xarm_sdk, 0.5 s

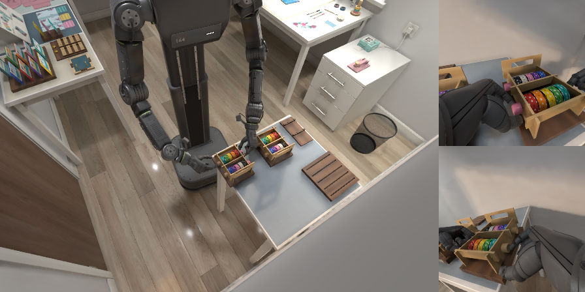R 417 -61 41, -13 86 -50, 99 15 0, 22, tips 12 16 104, 13 63 105, 6 36 62, -8 34 56, -18 33 50. L 420 85 35, 8 -59 -80, -99 -12 0, 10, tips 13 -23 104, 13 -55 105, 6 -38 53, -8 -36 47, -18 -35 43. Base. Camera 903 -245 986, -49 22 -84, 39 92 1
right.set_servo_cartesian([417.1, -61.2, 40.7, -179.9, -59.8, 98.3])
right.set_gripper_position(230)
right.move_thumb(12.1, 15.6, 104.4)
right.move_index(12.7, 63.5, 105.4)
right.move_middle(5.6, 36.4, 62.4)
right.move_ring(-8.3, 33.8, 55.8)
right.move_little(-18.1, 32.8, 50.4)
left.set_servo_cartesian([420.0, 85.0, 35.0, -179.8, -36.8, -83.1])
left.set_gripper_position(108)
left.move_thumb(12.9, -23.5, 104.2)
left.move_index(12.9, -54.6, 104.9)
left.move_middle(5.9, -37.9, 52.6)
left.move_ring(-8.4, -35.9, 47.2)
left.move_little(-18.4, -35.4, 42.8)
base.move(0.0, 0.0, 0.0)

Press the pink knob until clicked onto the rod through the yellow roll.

right.set_servo_cartesian([417.7, -62.3, 41.2, -180.0, -59.8, 98.4])
right.set_gripper_position(225)
right.move_thumb(12.5, 15.3, 104.5)
right.move_index(12.8, 63.5, 105.5)
right.move_middle(5.5, 36.5, 61.7)
right.move_ring(-8.3, 33.8, 55.5)
right.move_little(-17.8, 33.4, 50.0)
left.set_servo_cartesian([401.4, 97.4, 42.0, -179.9, -35.0, -83.2])
left.set_gripper_position(146)
left.move_thumb(12.9, -20.5, 104.2)
left.move_index(12.9, -57.6, 105.0)
left.move_middle(4.9, -36.5, 60.6)
left.move_ring(-8.4, -34.5, 53.1)
left.move_little(-18.5, -33.6, 47.9)
base.move(0.1, 0.0, 0.0)
